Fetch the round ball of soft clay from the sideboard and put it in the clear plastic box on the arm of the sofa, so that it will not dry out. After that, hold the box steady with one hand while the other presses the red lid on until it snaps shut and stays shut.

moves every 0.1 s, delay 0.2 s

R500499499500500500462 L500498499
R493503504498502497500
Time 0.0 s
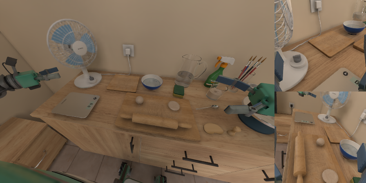C543 R567547303408507538538496592116e661514215 L405561352576507565565481426116e390479296 E515543

R483511512494505493500
R474516517491508490500
R471518518490509488500
R470519516490509488500
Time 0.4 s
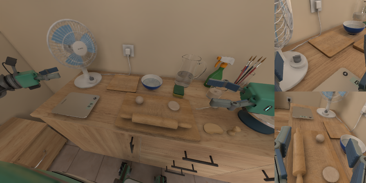C543 R561551308412518543544499590078e658510223 L405560352575507565565481427116e390479296 E515543

R469519515491509488500
R469519515490508488500
R470518515490508488500
R470518514490509488500
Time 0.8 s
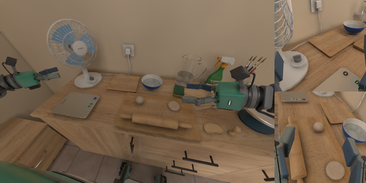C543 R549559314421538549554503584078e654507236 L405561352575507565565481427116e390479295 E515543

R470518514491509488500
R470517514491509488500
R470518513490509488500e447475542
R470519513490509488500
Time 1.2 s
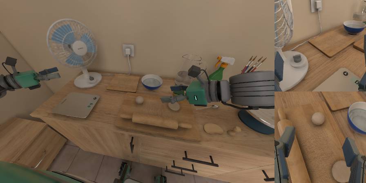C543 R535568321437559550564504576078e642504257 L405561352575507565565481427116e390478295 E515543

R470520514491509488500
R471522515492508489500
R474524515493506491500
R480524514495504494500
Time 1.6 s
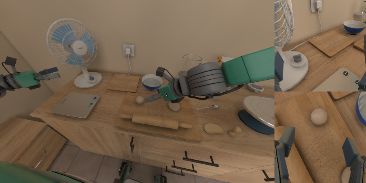C543 R522577328456576548575502566078e618494273 L405561352575507565565481427116e390478295 E515543

R487523512
R494516508
hold
hold
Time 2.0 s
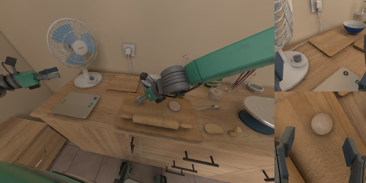C543 R514588334464582544578500563078e600496283 L406561352575507565565481427116e391478295 E515543

R500498498 L501498498
hold
R497506503
R493516509
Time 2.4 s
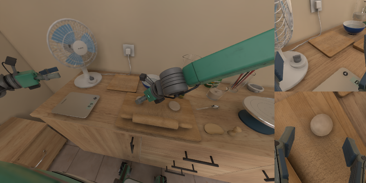C543 R513589334464582545578500563078e599497284 L406560352576507565565481427116e391478295 E515543

R491523513
R491522513500501500500
R493518510
R494514507
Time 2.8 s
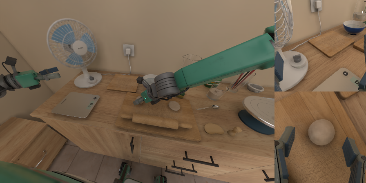C543 R509598340464582545578500562078e594505289 L406561352575507565565481427116e391478295 E515543

R497508504
R499503501
hold
hold
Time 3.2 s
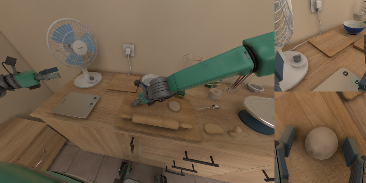C543 R508603342465582545578500562078e592509291 L406561352575507565565481427116e391478295 E515543

hold
hold
R501498498
R502497497
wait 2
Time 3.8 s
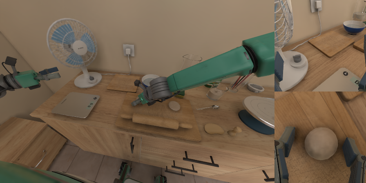C543 R508603342464582545578500562078e592509292 L406560352576507565565481427116e391478295 E515543

hold
R500498499500500500462
hold
hold
hold
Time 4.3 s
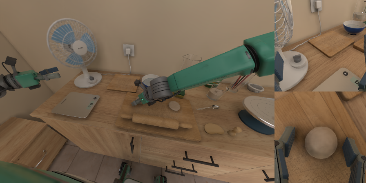C543 R508602342465582545579500562078e592509291 L406560352576507565565481427116e391478295 E515543

hold
hold
R502491498
R503478496
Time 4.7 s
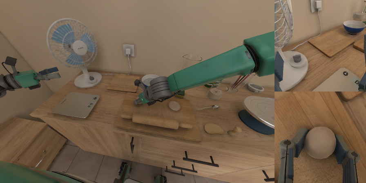C543 R508602342465582545578500562041e592509291 L406560352576507565565481427116e391478295 E515543

R505464494
R508455491500501500500
R518455490500503500500
R531462488500507500500
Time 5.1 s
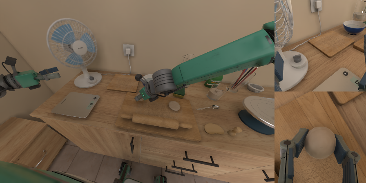C543 R510589340465582545579500561041e595498286 L406560352576507565565481426116e391478295 E515543

R543474487500510500500
R550486487500512500500
R553494487500513500500
R553496487500514500500
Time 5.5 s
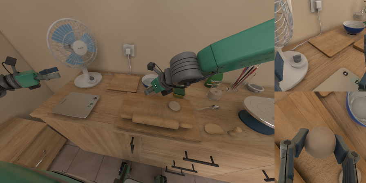C543 R524577336470582549585500552041e604490278 L406560352576507565565481426116e391478295 E515543

R553496486500514500500
R553495486500514500500
R553496487499514499500
R553496487499514499500
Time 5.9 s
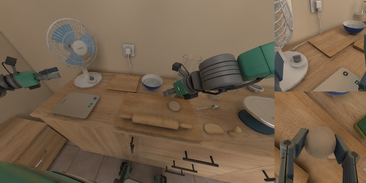C543 R550575330482581555595501531041e623487264 L406560352576507565565481426116e391478295 E515543

R552495487500513500500
R550495488500513500500
R545496489500512499500
R539496490500510499500
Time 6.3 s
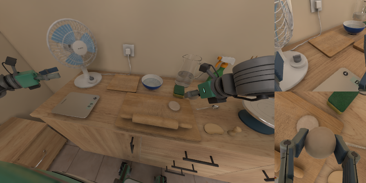C543 R569574325491582557599501514041e633487253 L406560352576507565565481426116e390478295 E515543

R527497493500507499500
R512498496
R502499499500501500500
hold
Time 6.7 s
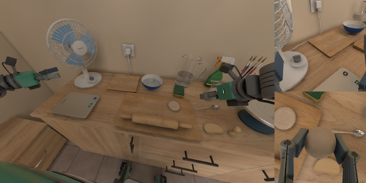C543 R584573322499582558600500501041e641489243 L405560352576507565565481426116e390478295 E515543

hold
hold
E499500
E487497
E464493
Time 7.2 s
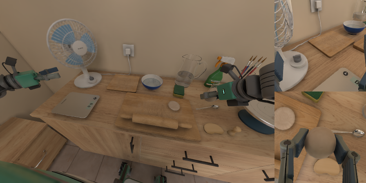C543 R584573322499582558600500501041e641489242 L405561352576507565565481427116e390478295 E515543

E434488
E404482
E378477
E357473
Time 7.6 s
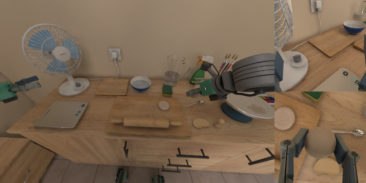C541 R566574334489582557598500519041e637489266 L386561332563507578577481439116e381479274 E505541

E343471
E337469
E340470
E350472
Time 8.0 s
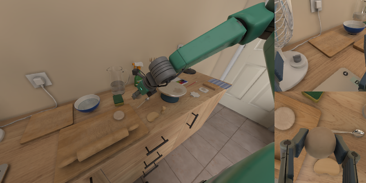C535 R494576350458582540569500572041e592492335 L349563243506507600598481496116e379481192 E469534

R502498500 E368475
E392480
E422485
E455491
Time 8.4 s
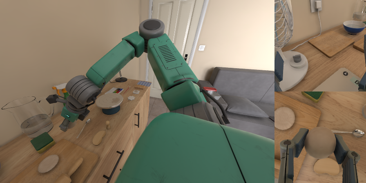C527 R425578319443582507512500599041e511494366 L372566146445507583581481555116e427484123 E432527

hold
hold
hold
hold
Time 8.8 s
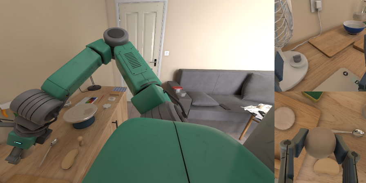C525 R408579300443582495491500600041e483495364 L392567120429507570568481571116e450485109 E420525

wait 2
E501501
E514504
E539509
E570517
E601524
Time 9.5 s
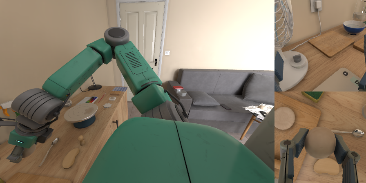C526 R410579302443582496494500600041e487495364 L390567123431507572570481569116e447485111 E422525

E627530
E645534
E654537
E653536
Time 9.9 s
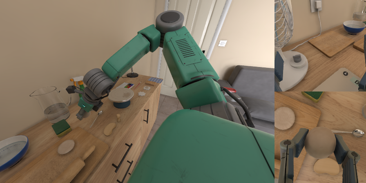C533 R460577341448582526545500589041e557492356 L352564196476507597595481525116e396482156 E452533

E641534
E621529
E593522
E559514
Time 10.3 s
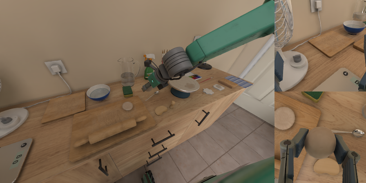C541 R527574349470582549586500551041e617490309 L358561285532507594593481469116e373479228 E485540

hold
hold
hold
hold
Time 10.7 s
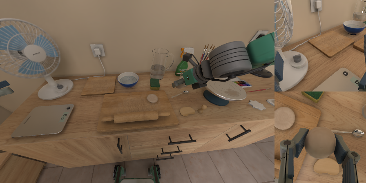C544 R557573340484582555596500527041e634488278 L377560322556507583582481446116e377478263 E500544

hold
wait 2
B499499497
B496498490
B491496481
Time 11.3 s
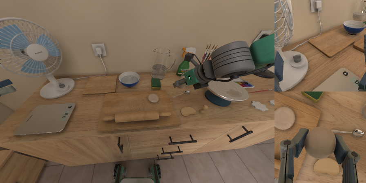C544 R558573339485582555596500527041e634488277 L378560323556507582582481446116e377478264 E500544

R502499498500500500500 B487494472
B483492463
B479490455
B476489448
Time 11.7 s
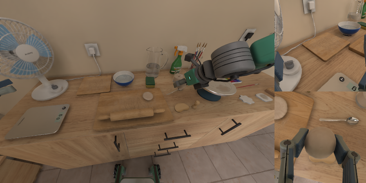C544 R558573339485582555596500527041e634488280 L378560323556507582582481446116e377478263 E500544

B473488441
B470487435
B468486430
B466486426
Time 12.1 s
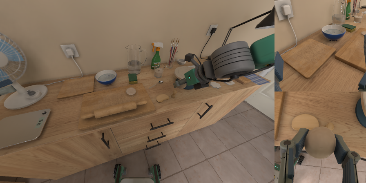C544 R558573339485582555596500527041e632489282 L378560323556507582582481446116e376478262 E500544

B465485423
B464485420
B463485419
B463485420
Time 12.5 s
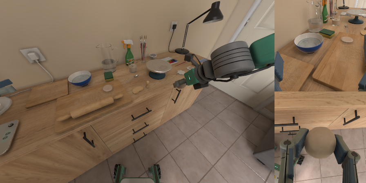C544 R558573339485582555596500527041e631488283 L378560323556507582582481446116e375478262 E500544

B464484421
B465485424
B466486427
B468486431
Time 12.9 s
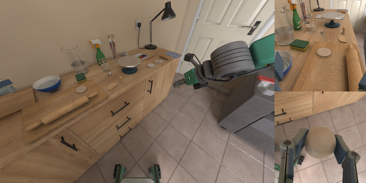C544 R557573339485582555596500527041e631488283 L377560323556507582582481446116e375478262 E500544

B471487436
B474489442
B477490449
B481491457
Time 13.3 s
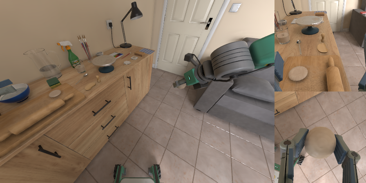C544 R557573340484582555596500527041e631488282 L377560323556507582582481446116e375478262 E500544

B484492465
B488494473
B492496482
B497499492
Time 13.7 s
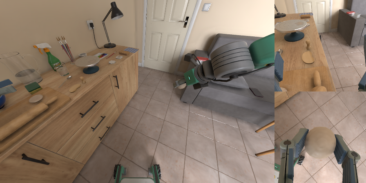C544 R557573340484582555596500527041e632488279 L377560323556507582582481446116e376478263 E500544

hold
hold
hold
hold
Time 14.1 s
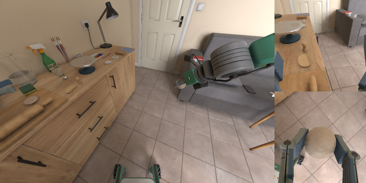C544 R557573340485582555596500527041e633488277 L377560323556507582582481446116e377478264 E500544

hold
hold
B501500499
B504500496
B510501491
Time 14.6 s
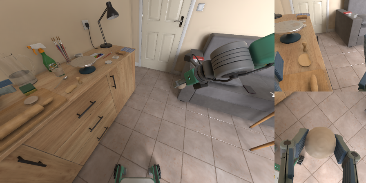C544 R558573340485582555596500527041e634488277 L378560323556507582582481446116e377478264 E500544

B517501484
B523501478
B529501472
B535500467
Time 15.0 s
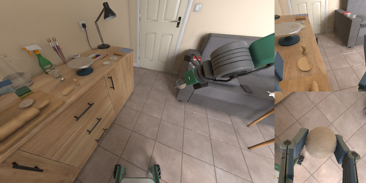C544 R558573340485582556596500527041e634488278 L378560323556507582582481446116e377478264 E500544

B541500461
B546500456
B551500451
B555500448
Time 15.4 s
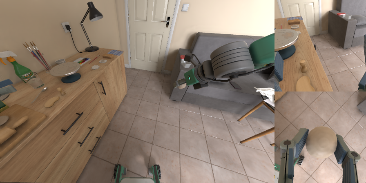C544 R558573340485582555596500527041e634489278 L378560323556507582582481446116e378478264 E500544

B559500444
B562500440
B566499437
B568499435
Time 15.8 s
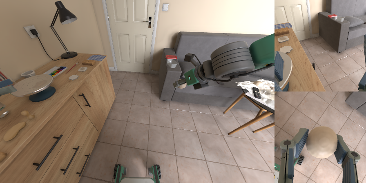C544 R558573340485582555596500527041e636489278 L378560323556507582582481446116e379478271 E500544

B570499433
B571499432
B572499431
B572499431
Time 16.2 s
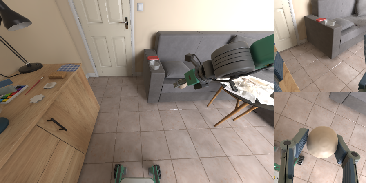C544 R558573340485582555596500527041e635489277 L378560323556507582582481446116e379478264 E500544

B572499431
B571498432
B569499434
B566499437
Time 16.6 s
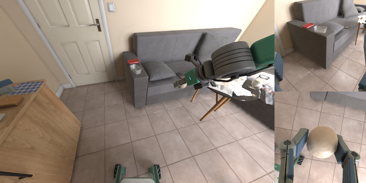C544 R558573339485582555596500527041e635489277 L378560323556507582582481446116e379478264 E500544

B564499439
B561499441
B557500445
B553500449
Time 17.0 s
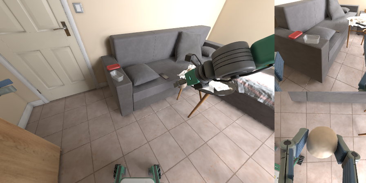C544 R558573339485582555596500527041e635489277 L378560323556507582582481446116e379478264 E500544

B548500454
B543501459
B538501463
B533500468
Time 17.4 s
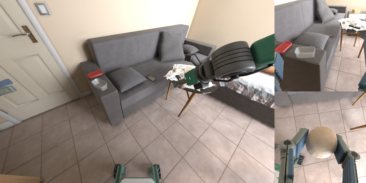C544 R558573339485582555596500527041e635489276 L378560323556507582582481446116e378478263 E500544

B527500475
B520501481
B514501486
B507500492
